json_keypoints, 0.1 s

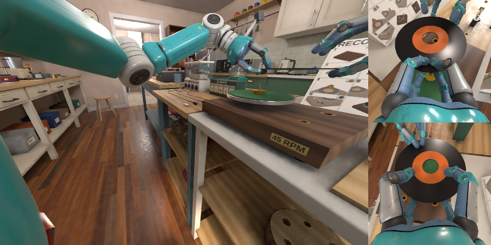R 610 5 175, 21 72 -66, 54 -65 -53, 76, tips 0 -45 123, 44 0 123, 0 44 123, -45 0 123. L 617 136 162, 15 -83 -54, -64 -50 59, 7, tips 0 9 123, 10 0 123, 0 -12 123, -11 0 123. Base. Head 40 23. Camera 147 60 155, 70 59 -39, 65 -76 0
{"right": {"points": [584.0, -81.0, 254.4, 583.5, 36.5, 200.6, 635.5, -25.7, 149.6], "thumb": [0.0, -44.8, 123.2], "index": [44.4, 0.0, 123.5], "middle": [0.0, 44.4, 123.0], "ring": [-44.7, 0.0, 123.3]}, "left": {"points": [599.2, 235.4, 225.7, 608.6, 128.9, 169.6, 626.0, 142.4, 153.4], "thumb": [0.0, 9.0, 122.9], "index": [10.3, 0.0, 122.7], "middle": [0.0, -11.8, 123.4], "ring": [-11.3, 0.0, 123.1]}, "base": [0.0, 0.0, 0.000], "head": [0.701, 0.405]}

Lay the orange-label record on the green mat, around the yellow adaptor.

{"right": {"points": [581.0, -72.5, 248.1, 583.4, 44.4, 193.9, 632.9, -17.7, 143.7], "thumb": [0.0, -44.9, 123.2], "index": [44.8, 0.0, 123.5], "middle": [0.0, 43.3, 123.2], "ring": [-45.2, 0.0, 123.4]}, "left": {"points": [601.9, 243.7, 219.3, 611.2, 138.8, 160.9, 624.1, 148.4, 149.1], "thumb": [0.0, 7.5, 122.2], "index": [7.1, -2.0, 121.0], "middle": [-1.0, -3.8, 119.4], "ring": [-3.7, -2.0, 119.3]}, "base": [1.1, 0.5, -0.008], "head": [0.700, 0.405]}
